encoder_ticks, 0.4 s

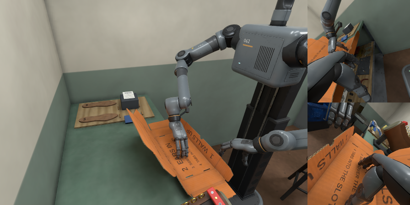R joints 52 37 -83 91 78 -32 -29, 492 24 876, 2 3 -100, 8 100 3, 96, tips 17 -12 122, 29 107 123, 6 108 124, -18 107 121. L joints -4 84 -63 128 1 -7 33, 296 188 902, 6 -9 -99, -51 86 -11, 86, tips 17 5 123, 28 -97 124, 6 -98 124, -17 -98 121. Torso joints 819. Base. Camera 847 588 1495, -30 -82 -48, -94 34 2
2637,2469,1106,3079,2941,1689,1718,96,17,-12,122,29,107,123,6,108,124,-18,107,121,2001,3002,1332,3500,2060,1973,2426,86,17,5,123,28,-97,124,6,-98,124,-17,-98,121,819,0,0,2048

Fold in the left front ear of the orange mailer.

2637,2452,1096,3053,2948,1676,1711,88,17,-8,122,29,107,123,6,95,127,-19,108,121,1683,2957,1679,3540,2000,1944,2539,63,17,-3,124,26,-82,125,6,-82,125,-16,-81,121,818,0,0,2048
